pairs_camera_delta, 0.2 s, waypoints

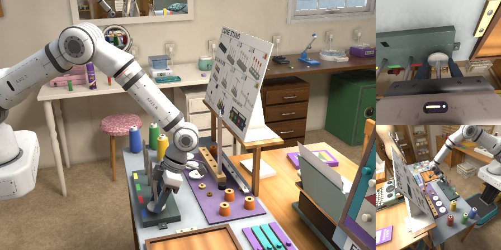R -94 230 1058, -40 88 26, 25 37 -90, 49. Camera 671, -3 -92 -39

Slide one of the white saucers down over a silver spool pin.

position x=+1 y=+12 z=+5 rotation rx=+0.0 ry=+0.1 rz=-0.2 grip=-3
